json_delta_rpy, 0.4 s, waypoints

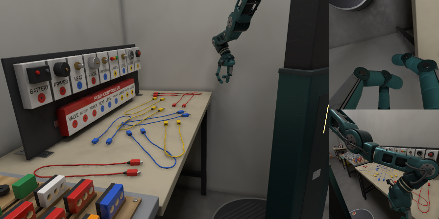R 470 -170 101, 0 0 -100, 100 0 0, 30, tips 0 22 123, 21 12 152, -21 12 152. Base. Camera -551 813 372, 84 -46 -30, -49 -87 -5

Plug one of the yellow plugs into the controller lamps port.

{"arm": {"position": {"x": 1.5, "y": -3.7, "z": -2.1}, "rotation": {"roll": -1.6, "pitch": -0.7, "yaw": -1.7}, "grip": 0.22, "thumb": {"thumb_x": 0.0, "thumb_y": 4.8, "thumb_z": -12.7}, "index": {"index_x": -0.4, "index_y": -0.3, "index_z": -0.2}, "middle": {"middle_x": 0.4, "middle_y": -0.3, "middle_z": -0.2}}}
